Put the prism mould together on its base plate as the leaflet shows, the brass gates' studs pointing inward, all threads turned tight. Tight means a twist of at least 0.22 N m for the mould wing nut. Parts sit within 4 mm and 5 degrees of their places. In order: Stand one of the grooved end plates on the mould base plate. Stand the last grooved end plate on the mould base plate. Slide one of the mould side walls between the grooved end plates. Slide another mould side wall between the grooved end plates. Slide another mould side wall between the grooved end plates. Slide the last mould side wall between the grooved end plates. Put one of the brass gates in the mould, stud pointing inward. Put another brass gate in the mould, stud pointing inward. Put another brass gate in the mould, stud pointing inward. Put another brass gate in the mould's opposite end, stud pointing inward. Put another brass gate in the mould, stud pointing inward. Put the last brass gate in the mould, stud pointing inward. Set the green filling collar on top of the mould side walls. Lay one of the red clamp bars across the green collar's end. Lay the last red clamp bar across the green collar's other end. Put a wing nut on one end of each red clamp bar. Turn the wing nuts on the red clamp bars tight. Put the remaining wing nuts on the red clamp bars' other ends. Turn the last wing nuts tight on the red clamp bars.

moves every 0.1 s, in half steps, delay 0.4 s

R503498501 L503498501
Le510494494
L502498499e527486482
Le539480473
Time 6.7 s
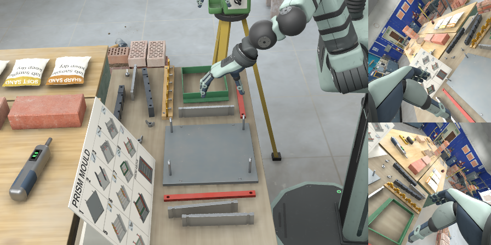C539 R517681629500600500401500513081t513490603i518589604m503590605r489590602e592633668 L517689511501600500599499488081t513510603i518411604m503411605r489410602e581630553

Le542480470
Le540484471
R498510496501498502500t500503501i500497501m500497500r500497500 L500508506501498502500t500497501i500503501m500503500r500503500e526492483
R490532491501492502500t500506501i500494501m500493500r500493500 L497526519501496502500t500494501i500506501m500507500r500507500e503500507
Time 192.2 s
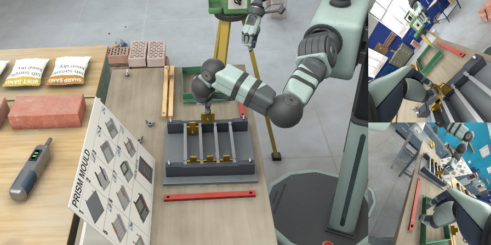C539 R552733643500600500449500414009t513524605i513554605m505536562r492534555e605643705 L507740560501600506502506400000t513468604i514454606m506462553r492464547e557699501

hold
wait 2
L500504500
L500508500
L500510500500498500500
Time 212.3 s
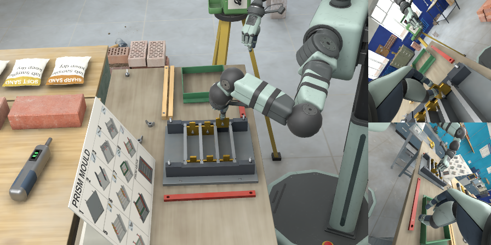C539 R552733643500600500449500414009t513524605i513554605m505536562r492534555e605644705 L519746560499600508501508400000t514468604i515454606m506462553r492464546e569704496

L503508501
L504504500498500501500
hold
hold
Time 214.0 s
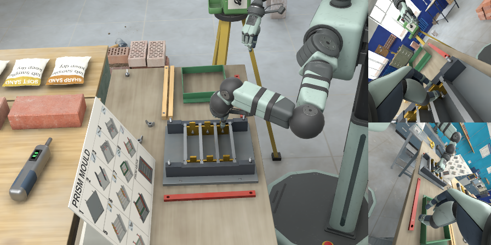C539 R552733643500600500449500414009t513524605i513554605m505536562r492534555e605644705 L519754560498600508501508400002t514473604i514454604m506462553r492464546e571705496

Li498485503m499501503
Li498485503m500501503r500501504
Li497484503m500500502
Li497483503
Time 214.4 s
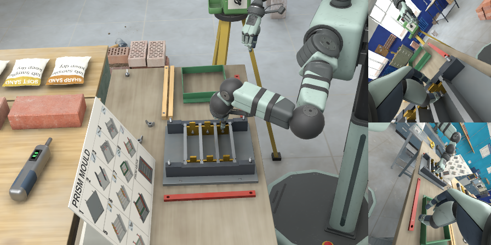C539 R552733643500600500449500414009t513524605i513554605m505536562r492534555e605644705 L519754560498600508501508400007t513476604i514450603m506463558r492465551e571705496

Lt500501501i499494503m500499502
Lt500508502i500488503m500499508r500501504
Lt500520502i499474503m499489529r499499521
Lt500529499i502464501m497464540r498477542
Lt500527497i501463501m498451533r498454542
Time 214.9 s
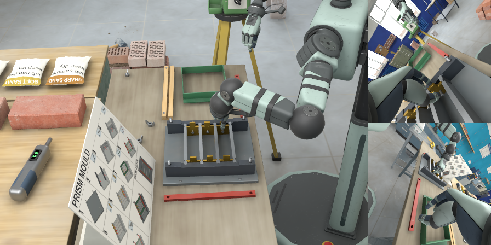C539 R552733643500600500449500414009t513524605i513554605m505536562r492534555e605644705 L519754559498600508501508400007t513476604i513449603m505464562r492466555e571705496

Li502463500m499462518r499446524
Li503485496m500477502r500467506
Lm501488499r500483498
Li501497499m500493499
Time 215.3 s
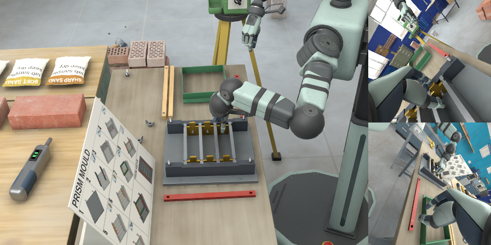C539 R552733643500600500449500414009t513524605i513554605m505536562r492534555e605644705 L519754559498600508501508400029t513493606i515449605m504455588r491465578e571705496

hold
Lm500499500
Lr500499500
hold
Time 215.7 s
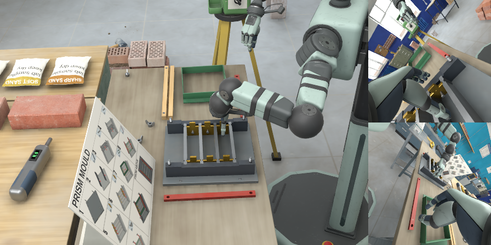C539 R552733644500600500449500414009t513524605i513554605m505536562r492534555e605644705 L519755560499600508501508400081t513510603i517414605m503412605r490413603e570705496

Rt500497500i500504501m500500502
Rt499488501i500514502m499501513r500499508
Rt500476501i501523501m498516533r499506530
Rt500470499i503526499m497544539r498527544
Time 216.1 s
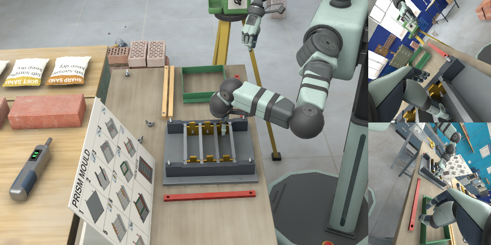C539 R552733643500600500449500414009t513524605i513554605m505536562r492534555e605644705 L519755560498600508501508400081t513510603i517412605m503410605r490410602e571705496

Rt500476497i503521497m499547528r498550537
Rt500486497i504513497m500537510r499546518
Rm501518500r500528504
Rr500515498
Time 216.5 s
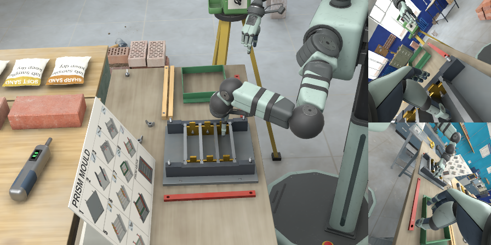C539 R552733643500600500449500414037t512508606i513572607m504542587r491534575e605644705 L519754560498600508501508400081t513510603i517412605m503410605r490410602e571705496

Rt500501500i501500500m500499500r500502499 Lt500495501i500501500m500502500r500501500
R501502502500504500500t500504501i500496500m500494500r500496499 L503480501t500491501i500505501m500505500r500505500
R494508502500508500500t500507501i500493500m500490500r500491500 L502456504t500489501i500507500m500508500r500508500
R491514504500514500500t500509501i500491500m500490500r500490500 L493448520500488500500t500489500i500508499m500510500r500510500
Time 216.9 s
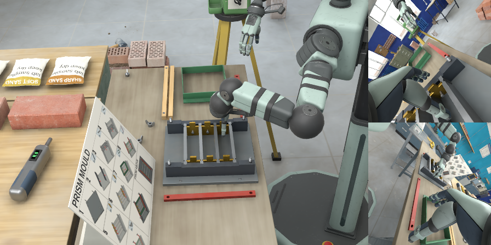C539 R552733643500600500449500414081t512490603i517587605m504588605r490584604e605644705 L519754560498600508501508400081t513510603i517412605m503410605r490410602e571705496

R487516505500518500500t500511500i500493499m500489500r500489500 L483458537500474500500t500489500i500506499m500511500r500510500
R485520506501522502500t500511500i500493499m500489500r500489500 L477474548500466500500t500489500i500507499m500511500r500511500
R483522505501524502500t500511500i500492500m500489500r500489500 L474488554498462501500t500488500i500508500m500511500r500511500
R483522505500524500500t500511500i500490500m500489500r500489500 L475496556497462499500t500488500i501510500m500511500r500511500
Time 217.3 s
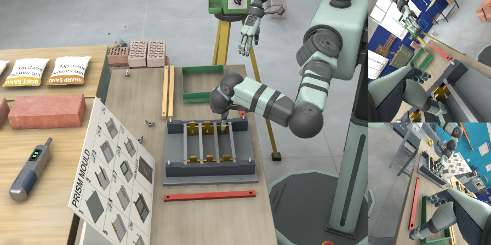C539 R551734643500600500446500416073t513495604i518580606m504581605r490580602e604644705 L519749561498600508502508400070t513501604i517420606m503417605r490416602e570705496

R481520506500524500500t500512500i500490500m500489500r500489500 L475498556500462500500t500488500i501511500m500511500r500511500
R481520506500524500500t500511500i500489500m500490500r500494500 L475498556500462500500i500511500m500511500r500511500
R481520506501524502500t500510500i500494500m500495500r500495500 L475498556498460501500t500498500i500510500m500505500r500505500
R483518505501524502500t500503500i500494500m500497500 L475498556498460501500t500498500i500505500m500505500r500505500
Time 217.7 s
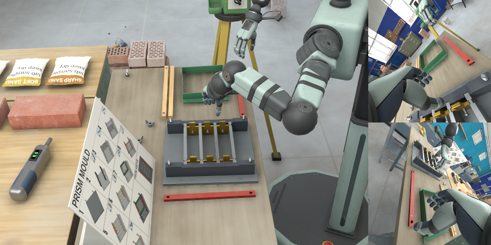C539 R547739644500600500433500426049t513508605i518570606m504567605r490566603e601645703 L514745571497600506527506404045t513487605i517429605m503430605r490430602e566703497

R483518505500524500500t500504500i500496500 L475498556500462500500t500500499i500501500m500501500r500504500
R483518505500524500500t500502499i500496499m500498499 L475498556499462498500t500494499i500501500m500502500r500503500
R481516506500524500500t500501500i500499500m500499500 L475498556499462498500t500499500i500502500m500502500
R481516506501526502500t500501500i500499500 L475498556500460500500t500498500m500501500
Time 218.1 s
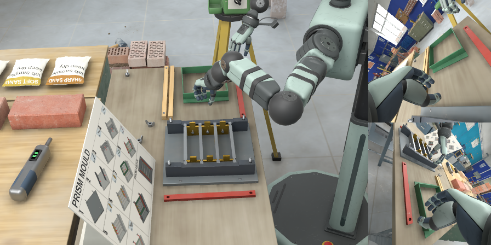C539 R542743646500600501421500439025t513521605i518559606m504557605r490558603e596646700 L508745582496600503553505415024t513479605i518442605m503441605r490440602e557697501

R483516505501526502500t500505499i500497500m500499500 L475498556500460500500t500502501i500501500
R483514505500524500500t500499500i500499500m499500500 L475498556499462498500m500501500
R481512506500524500500t500499500i500501500 L475498556499462498500
R482512503500524500500m500501500 L477498555499462498500
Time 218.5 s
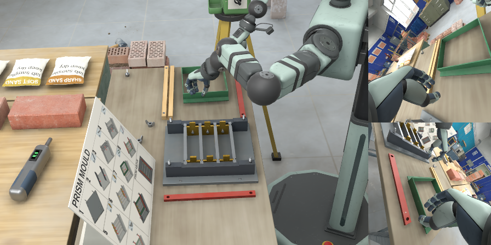C539 R539746646500600501412500452020t513523604i518555605m504556605r490556603e592647696 L503745592497600502572503431020t513475604i518443605m503443605r490444602e544688511

R482512503501524502500 L477498555500460500500
R483512505501524502500 L477498555500460500500
R483510505500524500500 L476500557501462497500e482462613
R484506504500522500500 L475510556501464497500e490466614
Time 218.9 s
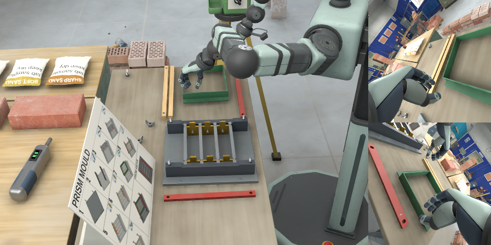C539 R533750648500600501404501471020t513523604i518555605m503555605r490556603e587648690 L496745605498600500590502457020t513477605i518445605m503444605r490444602e531678529

R486504503500518500500 L477522550500464500500e495482610
R490506502500514500500 L485536537500474500500e497500588
R494508502500510500500 L493542520500486500500e497512555
R498504501 L498530505501494502500
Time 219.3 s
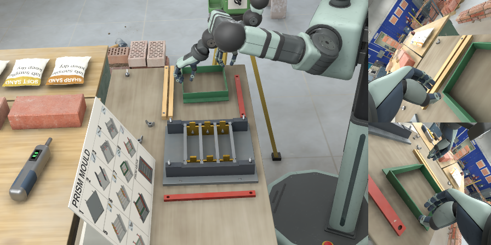C539 R529753649500600501401500489021t513523604i518556605m503556605r490556603e583649684 L490745617500600499599500485020t513477605i518445605m503445605r490444602e525670552

L502512499
hold
hold
R503500501
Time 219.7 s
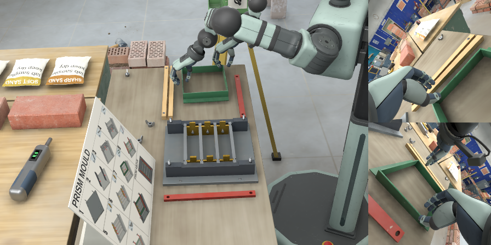C539 R527754649501600501400501498021t513523604i518556605m503556605r490556603e581651680 L487753623501600499600499501020t513477605i518445605m503445605r490444602e524668570

hold
R503500501
R503500503
hold
hold
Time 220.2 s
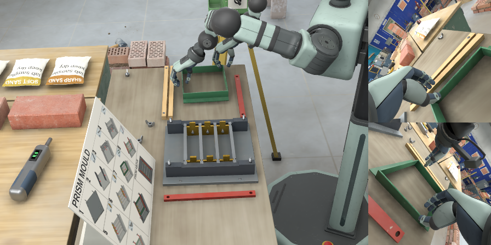C539 R527754649500600501400500498021t513523604i518556605m503556605r490556603e580651680 L487754623500600499600500502020t513477605i518445605m503445605r490444602e524669571

hold
R503518501501502502500 L503518501
R503538501 L503538501500502500500
R501544502 L501544502
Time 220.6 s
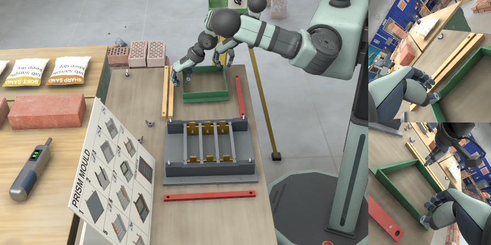C539 R527754650500600501400500498021t513523604i518556605m503556605r490556603e580651680 L487754623500600499600500502020t513477605i518445605m503445605r490444602e524669571

R501536502 L501536502
R502520499 L504522500
R504506500
R504498500
